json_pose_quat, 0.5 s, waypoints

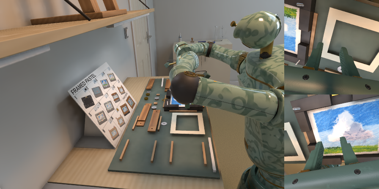R 440 -234 96, 3 17 -98, 4 -98 -17, 35. L 415 -70 95, 2 -15 -99, -3 99 -15, 35. Base. Camera 417 807 531, 21 -89 -40, -98 -19 -10
{"right": {"position": [0.440, -0.234, 0.096], "rotation": [0.086, -0.996, -0.021, -0.017], "gripper": 0.035}, "left": {"position": [0.415, -0.070, 0.095], "rotation": [0.009, -0.014, 0.997, -0.075], "gripper": 0.035}, "base": [0.000, 0.000, 0.000]}

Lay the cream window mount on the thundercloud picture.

{"right": {"position": [0.446, -0.113, 0.097], "rotation": [0.088, -0.996, -0.012, -0.009]}, "left": {"position": [0.390, 0.053, 0.095], "rotation": [-0.002, -0.002, 0.997, -0.077]}}
